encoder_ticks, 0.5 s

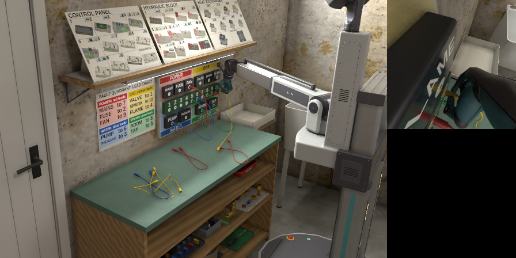R joints 26 93 290 -2 -72 83, 835 -350 221, 45 42 -79, -8 -86 -50, 0, tips 17 36 104, 19 57 103, 7 32 71, -8 29 64, -18 31 57. Torso joints 688. Base. Camera -425 2015 1027, 48 -79 -37, -85 -53 2
2340,3107,290,2025,1229,2998,0,17,36,104,19,57,103,7,32,71,-8,29,64,-18,31,57,688,0,0,2048

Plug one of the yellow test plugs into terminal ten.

2338,3107,292,2025,1228,2997,0,19,51,96,22,43,93,7,32,70,-9,30,63,-17,31,58,688,0,0,2048
